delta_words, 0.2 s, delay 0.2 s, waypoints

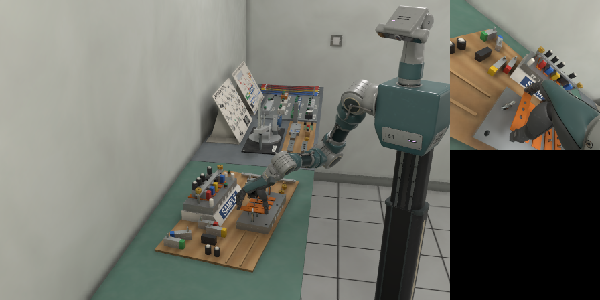R 96 886 1588, -1 100 1, -94 -1 33, 91, tips 15 -5 124, 23 101 126, 6 101 125, -10 41 61, -21 40 56. Base. Camera 959, 0 38 93, 100 1 0

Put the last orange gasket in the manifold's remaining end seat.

R down 2 away 1 tipnear 2 cw 1 tipleft 1 close 14t501508501i500495501m500496500r500500497l500501499
